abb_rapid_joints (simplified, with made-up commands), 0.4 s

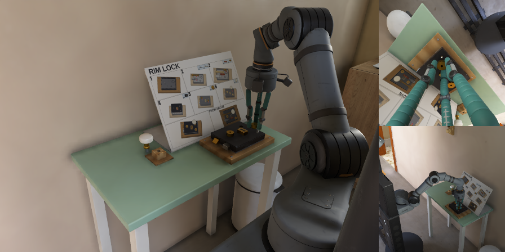R joints 71 -41 35 79 -22 77 -142, 473 -364 83, 0 0 -100, -100 0 0, 25. Torso joints 631. Base. Camera -94 401 558, 68 -56 -47, -63 -78 1
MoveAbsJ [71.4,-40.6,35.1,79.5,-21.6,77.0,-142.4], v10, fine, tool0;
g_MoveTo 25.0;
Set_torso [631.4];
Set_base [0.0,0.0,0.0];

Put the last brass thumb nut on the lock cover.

MoveAbsJ [71.6,-40.9,35.3,79.9,-21.4,76.2,-142.4], v10, fine, tool0;
g_MoveTo 13.9;
